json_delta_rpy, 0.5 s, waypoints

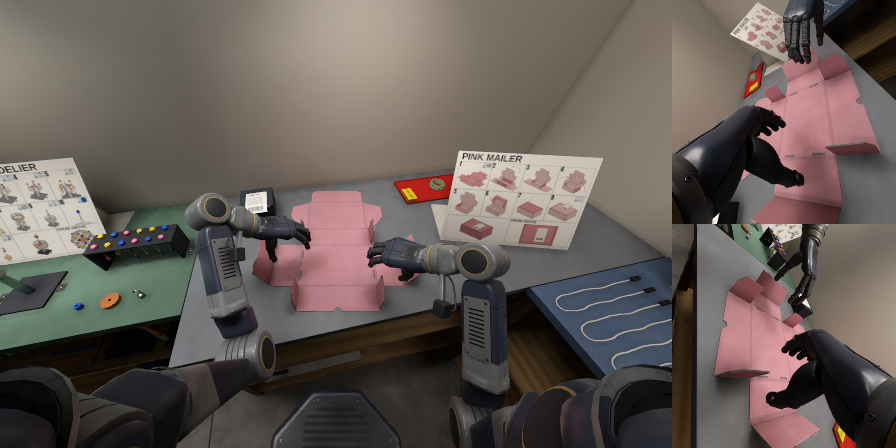R 424 -136 910, 27 7 -96, 43 88 18, 71, tips 15 7 125, 21 91 126, 4 95 125, -13 95 122, -28 94 107. L 482 127 915, 6 -11 -99, -40 91 -12, 82, tips 15 1 125, 21 -95 126, 4 -97 125, -12 -95 122, -28 -97 106. Base. Head 0 47. Camera 113 0 1423, 68 0 -73, 0 -100 0

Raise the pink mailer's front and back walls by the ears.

{"right": {"position": {"x": -1.9, "y": 2.9, "z": -1.4}, "rotation": {"roll": -4.3, "pitch": -5.9, "yaw": 6.9}, "grip": 0.68, "thumb": {"thumb_x": 0.1, "thumb_y": 0.7, "thumb_z": -0.5}, "index": {"index_x": 0.0, "index_y": -3.7, "index_z": -0.7}, "middle": {"middle_x": 0.0, "middle_y": -7.3, "middle_z": 0.0}, "ring": {"ring_x": 0.0, "ring_y": -9.4, "ring_z": 0.0}, "little": {"little_x": 0.2, "little_y": -6.6, "little_z": 1.7}}, "left": {"position": {"x": 36.1, "y": -4.6, "z": 0.1}, "rotation": {"roll": 1.6, "pitch": 0.5, "yaw": -8.7}, "grip": 0.69, "thumb": {"thumb_x": 0.0, "thumb_y": -7.1, "thumb_z": -0.8}, "index": {"index_x": 0.0, "index_y": 7.5, "index_z": -0.7}, "middle": {"middle_x": 0.1, "middle_y": 10.2, "middle_z": -0.1}, "ring": {"ring_x": 0.0, "ring_y": 9.2, "ring_z": 0.0}, "little": {"little_x": 0.2, "little_y": 9.5, "little_z": 2.7}}, "base": {"forward": -0.1, "left": 0.0, "turn_left": 0.0}, "head": {"pan": -0.1, "tilt": 0.0}}
